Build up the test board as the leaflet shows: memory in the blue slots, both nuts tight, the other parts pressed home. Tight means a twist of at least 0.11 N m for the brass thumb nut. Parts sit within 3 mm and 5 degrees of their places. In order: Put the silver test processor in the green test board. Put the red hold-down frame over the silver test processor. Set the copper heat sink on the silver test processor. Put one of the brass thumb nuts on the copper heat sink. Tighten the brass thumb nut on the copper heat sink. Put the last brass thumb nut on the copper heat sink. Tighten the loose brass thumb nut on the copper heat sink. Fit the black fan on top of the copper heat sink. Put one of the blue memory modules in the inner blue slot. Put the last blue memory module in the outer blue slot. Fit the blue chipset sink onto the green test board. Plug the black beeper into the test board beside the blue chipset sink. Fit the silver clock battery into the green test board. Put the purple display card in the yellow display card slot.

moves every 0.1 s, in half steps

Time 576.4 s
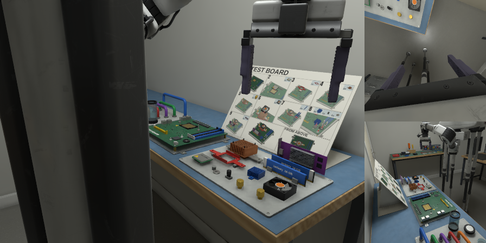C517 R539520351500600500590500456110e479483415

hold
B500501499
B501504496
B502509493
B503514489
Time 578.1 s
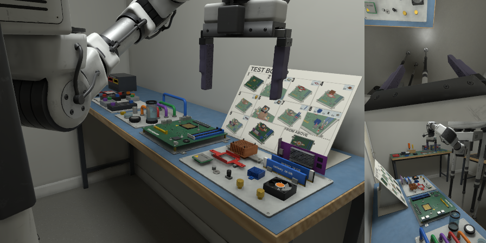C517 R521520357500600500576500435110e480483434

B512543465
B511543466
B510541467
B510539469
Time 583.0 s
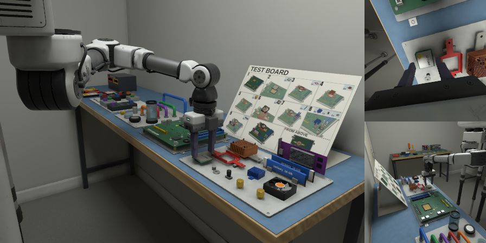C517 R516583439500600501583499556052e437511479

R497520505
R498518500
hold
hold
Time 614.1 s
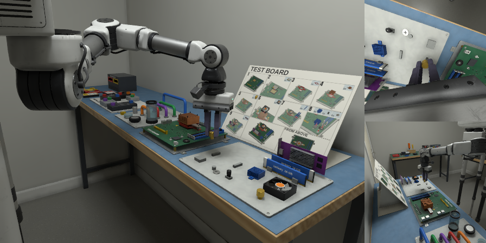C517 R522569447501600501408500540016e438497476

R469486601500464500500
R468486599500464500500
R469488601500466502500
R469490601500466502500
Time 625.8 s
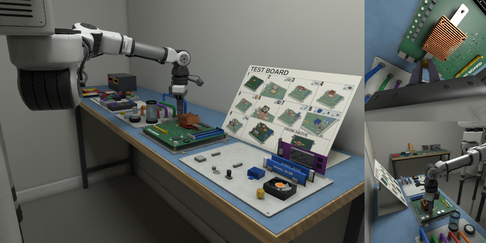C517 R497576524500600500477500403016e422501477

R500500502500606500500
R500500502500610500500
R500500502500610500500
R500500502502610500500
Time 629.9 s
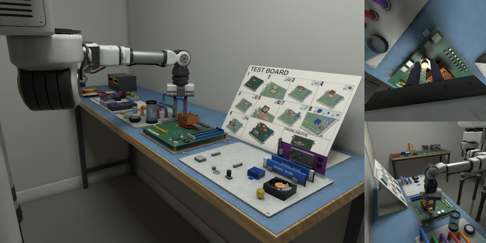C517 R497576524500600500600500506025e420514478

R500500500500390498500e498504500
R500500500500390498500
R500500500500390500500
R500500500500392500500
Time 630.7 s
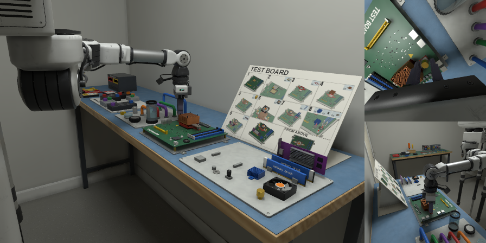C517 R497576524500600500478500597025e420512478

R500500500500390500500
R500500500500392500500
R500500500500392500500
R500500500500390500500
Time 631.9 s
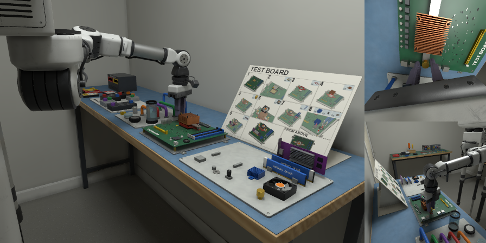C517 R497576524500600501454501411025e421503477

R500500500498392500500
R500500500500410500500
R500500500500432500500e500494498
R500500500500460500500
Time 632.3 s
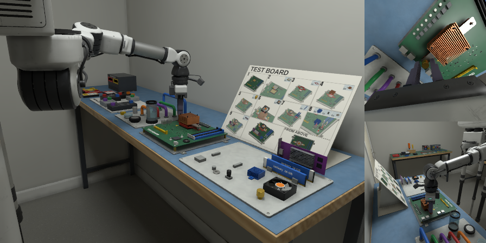C517 R497576524500600500513500401025e422500476

hold
hold
R500500498500500500475
hold
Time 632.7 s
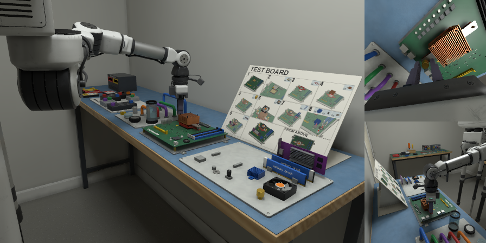C517 R497576524500600500516500401025e422500476

hold
hold
hold
hold
R500500500500502500500
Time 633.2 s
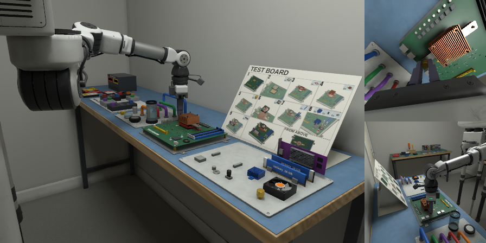C517 R497576524500600500515500401015e422500476

R500500500500518500500
R500500500500542500500
R500500500500570500500
R500500500500594500500
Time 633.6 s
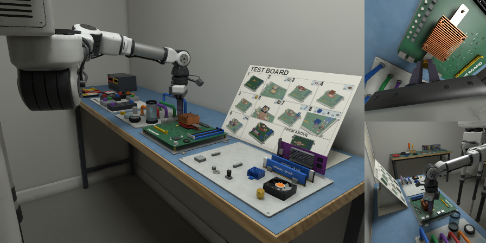C517 R497576524500600500477500403015e422501477

R500500502500606500500
R500500502500608500500
R500500502500608500500
R500500502500610500500
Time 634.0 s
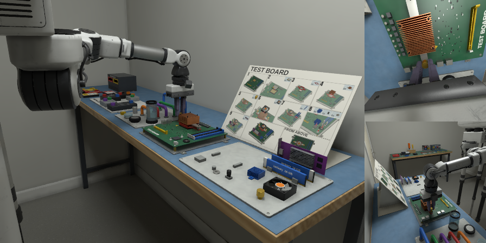C517 R497576524500600500414500449015e421505477

R500500502500610500500
R500500502500610500500
R502500502500610500500
R502500502500610500500
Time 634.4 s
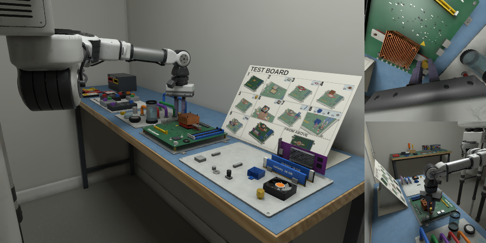C517 R496576524500600500404500528015e420507478

R502500502500608500500
R502500502502608498500
R502500502502610498500
R502500502500610500500
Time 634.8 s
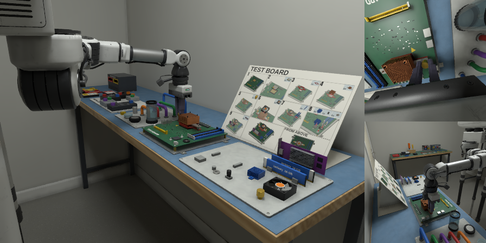C517 R496576524500600500454500589016e420510478

R502498502500610500500
R502498502500610500500
R502498502500610498500
R502498502500610498500
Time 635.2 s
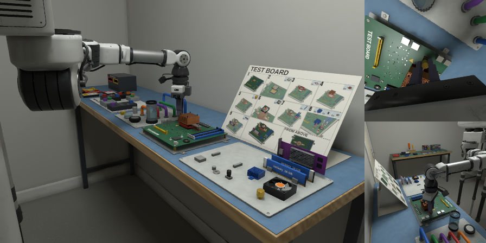C517 R496576524500600500533500594016e420512478

R502498502500610498500
R502498502500608500500
R502498500500608500500
R502498500500610500500
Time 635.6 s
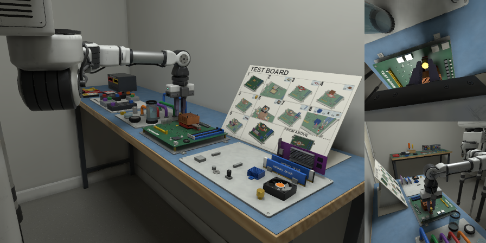C517 R496576524500600500591500541016e419514478

R502498500500610500500
R502498500500610498500
R502498500500610498500
R502498500500608500500
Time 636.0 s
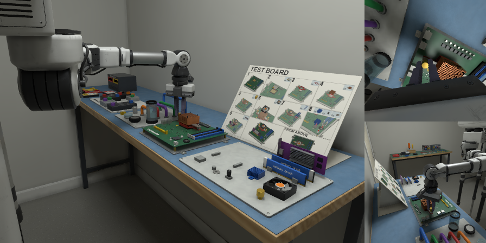C517 R496576524500600500592500462016e419515479

R502498500500592500500
R502498500500568500500
R502498500500540500500
hold
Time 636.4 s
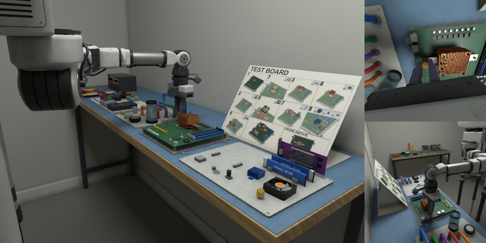C517 R496576524500600500568500427016e419516479

hold
R502498500500500498510
R502498500500500498509
hold
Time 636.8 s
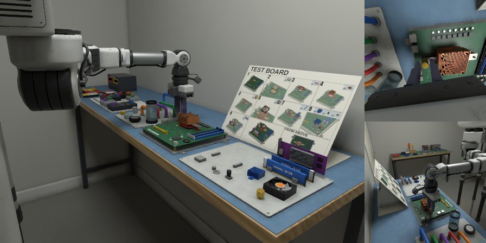C517 R497576524500600500567500426026e419516479

R500500500500498500500
hold
R498500500500480500500
R498500500500458500500
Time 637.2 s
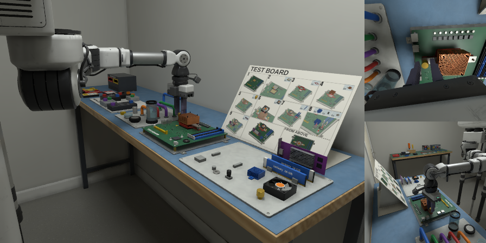C517 R497576524500600500575500434025e419516479

R500500500500430500500
R500500500500406500500
R500500500500394500500
R500500500500392500500
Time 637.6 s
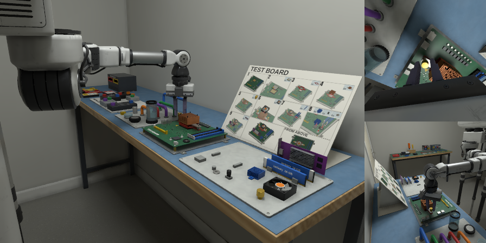C517 R497576524500600500600500496025e419514478

R500500500500390500500
R500500500498390500500
R500500500498390500500
R500500500500390500500e500500500
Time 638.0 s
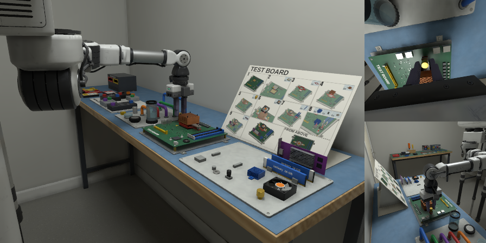C517 R497576524500600500571500570025e420513478

R500500500500392500500
R500500500500392500500
R500500500500390500500
R500500500500390500500
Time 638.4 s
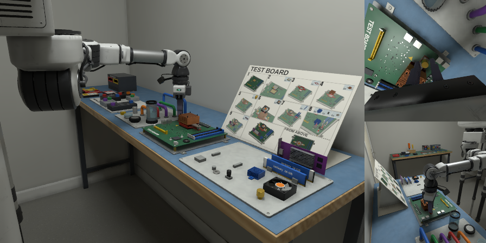C517 R497576524500600500498500600025e420512478

R500500500500390500500
R500500500500390500500
R500500500500392500500
R500500500500392500500
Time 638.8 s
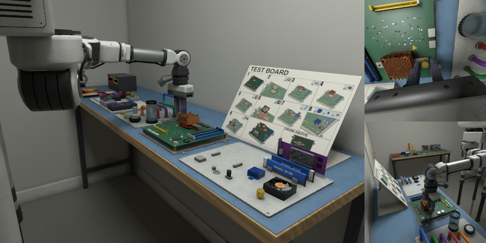C517 R497576524500600500426500567025e420510478

R500500500500390500500
R500500500500390500500
R500500500500390500500
R500500500500390500500
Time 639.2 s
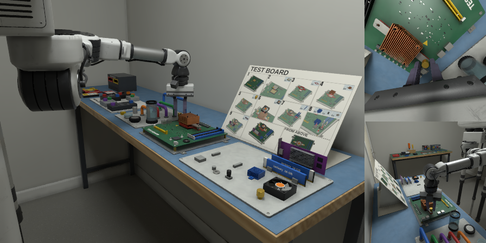C517 R497576524500600500400500492025e421507478

R500500500500392500500
R500498500500392500500
R500500500500390500500e502494500
R500500500500390500500
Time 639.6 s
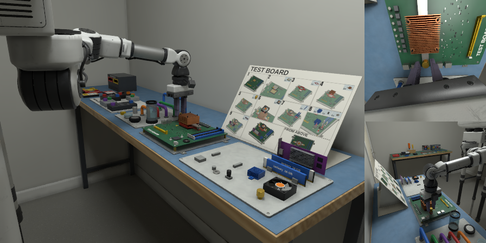C517 R497576524500600500437500422025e421504477

R500500500500390500500
R500500500500392500500
R498500500500410500500
R500500500498432500500
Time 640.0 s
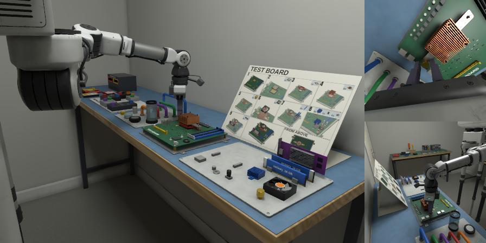C517 R497576524500600500503500400025e422501477

R500500500500460500500
hold
R500500500500498500500
hold
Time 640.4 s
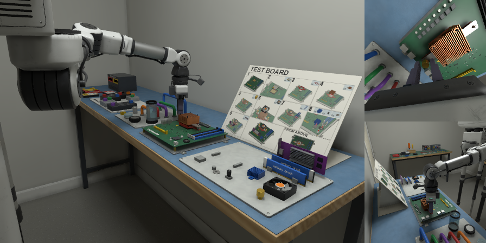C517 R497576525500600500516500401025e422501476

R500500500500500500475
hold
hold
hold
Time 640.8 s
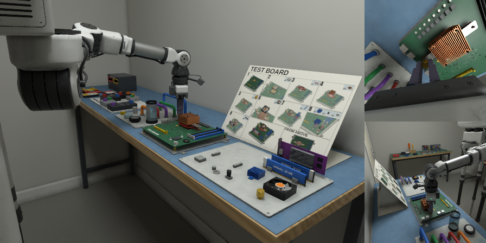C517 R497576524500600500516500401016e422501476

R500500500500502500500
R500500500500518500500
R500500500500542500500
R500500500500570500500
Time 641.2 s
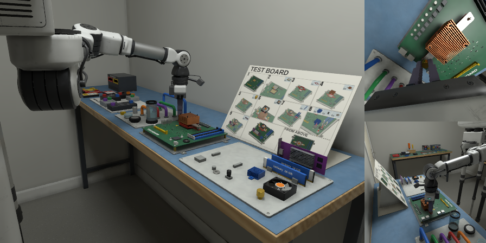C517 R497576524500600500494500400016e422501477

R500500500500594500500
R500500502500606500500
R500500502500610500500
R500500502500610500500
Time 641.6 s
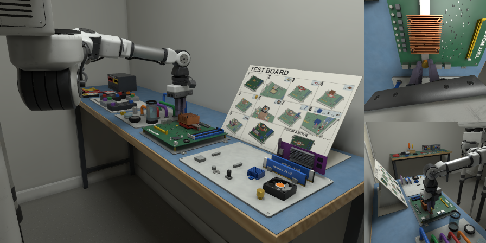C517 R497576524500600500425500433016e421504477

R500500502500608500500
R500500502500608500500
R500500502500610500500
R500500502500610500500
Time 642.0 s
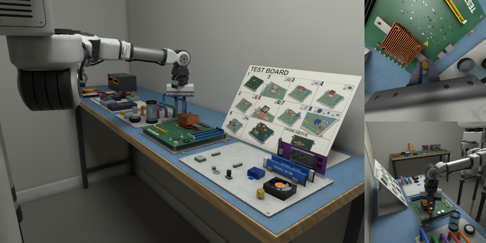C517 R496576524500600500400500508016e420507478

R502500502500610500500
R502500502500610500500
R502500502500610500500
R502500502500608500500
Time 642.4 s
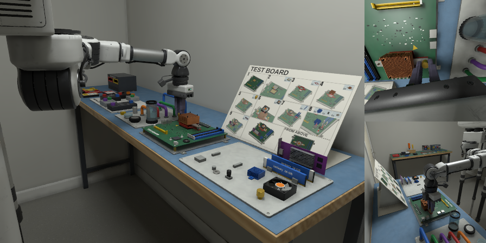C517 R496576524500600500437500578016e420510478

R502498502500608500500
R502498502500610500500
R502498502500610500500
R502498502500610498500
